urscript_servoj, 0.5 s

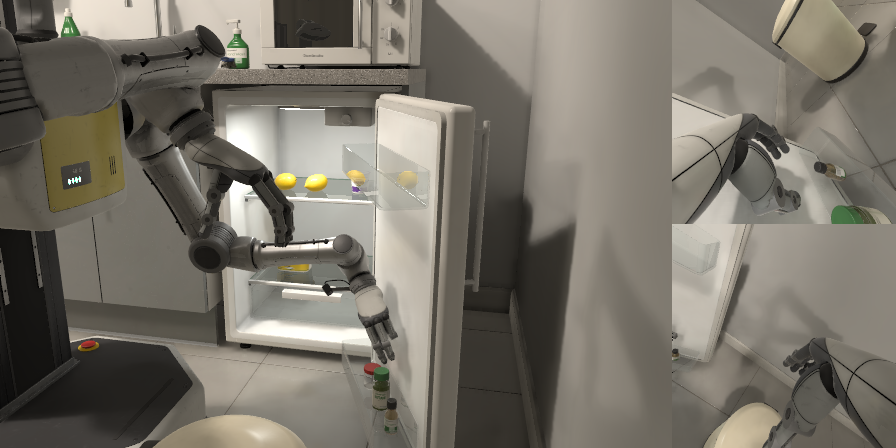R joints 79 63 -59 133 -116 93 -95, 478 -140 679, 0 0 -100, 100 0 0, 104, tips 9 -10 133, 25 112 135, 7 113 135, -11 113 131. L joints 13 16 4 84 55 -67 -86, 628 303 276, 40 0 -92, -30 95 -13, 56, tips 13 -15 134, 25 -87 135, 7 -87 135, -11 -43 71. Torso joints 348. Camera 787 -886 909, -22 94 -26, 97 22 0
servoj([1.3709, 1.0937, -1.0231, 2.3286, -2.0260, 1.6200, -1.6534]) # right
rq_move(0) # right
set_thumb([0.009, -0.010, 0.133]) # right
set_index([0.025, 0.112, 0.135]) # right
set_middle([0.007, 0.113, 0.135]) # right
set_ring([-0.011, 0.113, 0.131]) # right
servoj([0.2276, 0.2857, 0.0640, 1.4595, 0.9647, -1.1627, -1.5038]) # left
rq_move(118) # left
set_thumb([0.013, -0.015, 0.134]) # left
set_index([0.025, -0.087, 0.135]) # left
set_middle([0.007, -0.087, 0.135]) # left
set_ring([-0.011, -0.043, 0.071]) # left
set_torso([0.348])

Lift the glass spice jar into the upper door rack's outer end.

servoj([1.3713, 1.0934, -1.0232, 2.3277, -2.0257, 1.6202, -1.6541]) # right
servoj([0.1565, 0.2312, 0.2374, 1.4312, 0.9862, -1.1415, -1.6685]) # left
rq_move(119) # left
set_thumb([0.012, -0.015, 0.134]) # left
set_index([0.026, -0.086, 0.135]) # left
set_middle([0.006, -0.087, 0.135]) # left
set_ring([-0.010, -0.043, 0.071]) # left
